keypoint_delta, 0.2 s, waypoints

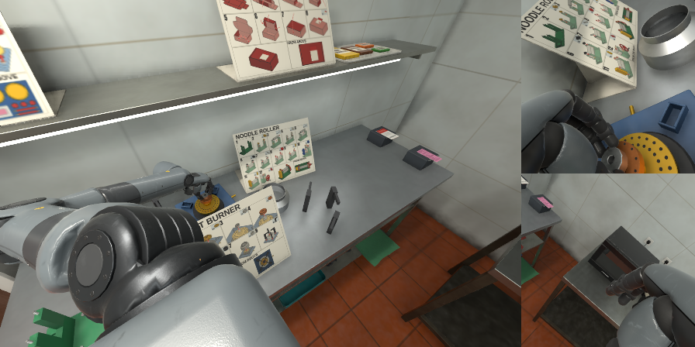R 567 182 -84, 0 100 0, 81 0 58, 96, tips 17 -13 122, 29 106 123, 6 107 125, -18 107 121. L -240 650 568, -1 100 0, -58 0 -81, 24, tips 17 -26 123, 25 -66 125, 6 -65 124, -13 -40 67. Base. Head 54 43. Camera 769, 0 68 73, 100 0 0

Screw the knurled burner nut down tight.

R500500500t500500500 L500501501495500507501501489t500502500i500499500m500505500r500500500 B500500500
